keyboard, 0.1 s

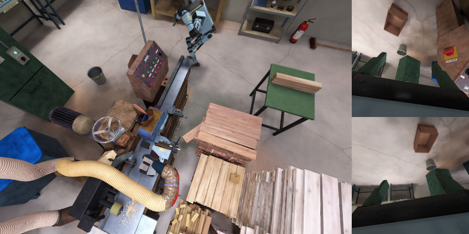R -115 1265 2495, -61 79 -6, 11 1 -99, 110. L -65 1265 1958, -61 79 -7, 11 0 -99, 110. Base. Camera 1614, -2 91 41, 100 2 0

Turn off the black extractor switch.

B 10 -5 -0.2
